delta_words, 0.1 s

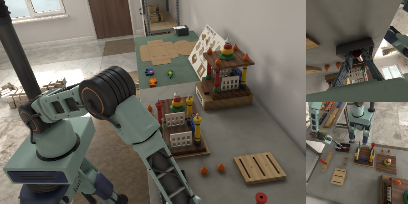R 12 737 476, -10 74 67, -99 0 -15, 30. Base. Camera 765, -6 55 83, 99 10 0

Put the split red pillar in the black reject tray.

R down 1 tipaway 0 open 11
